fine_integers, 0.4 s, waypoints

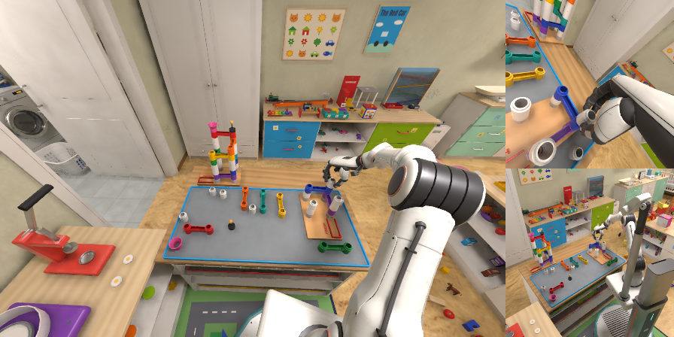R 755 -11 959, 0 0 -100, 68 73 0, 29, tips 21 41 176, 34 92 178, 9 92 178, -15 61 79, -31 60 72. Base. Camera 22 183 1633, 70 24 -68, 32 -95 0
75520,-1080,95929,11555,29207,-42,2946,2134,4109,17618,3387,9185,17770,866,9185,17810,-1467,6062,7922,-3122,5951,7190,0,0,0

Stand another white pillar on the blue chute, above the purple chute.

75514,-1034,95135,11547,29186,-39,1471,2141,5175,17353,3347,8663,17649,857,8510,17593,-1421,6028,7953,-3014,5878,7264,-9,-5,0
